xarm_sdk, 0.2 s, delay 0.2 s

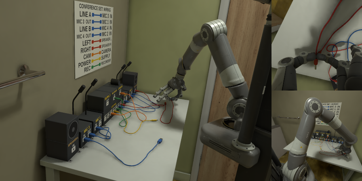R 584 -71 45, 21 11 -97, 27 95 17, 0, tips 0 -14 157, 30 112 167, 0 9 159, -30 111 167. Camera -430 1059 574, 74 -60 -30, -61 -79 7
arm.set_servo_cartesian([583.7, -71.5, 44.7, 170.2, 10.0, 162.4])
arm.set_gripper_position(0)
arm.move_thumb(0.0, -14.3, 157.3)
arm.move_index(30.3, 111.8, 166.8)
arm.move_middle(0.0, 8.6, 159.4)
arm.move_ring(-30.3, 111.4, 167.0)

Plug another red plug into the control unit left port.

arm.set_servo_cartesian([584.2, -63.7, 48.7, 170.2, 10.1, 182.3])
arm.move_thumb(0.0, -11.5, 156.0)
arm.move_index(30.3, 114.1, 165.3)
arm.move_middle(0.0, 4.7, 157.2)
arm.move_ring(-30.3, 114.2, 165.3)
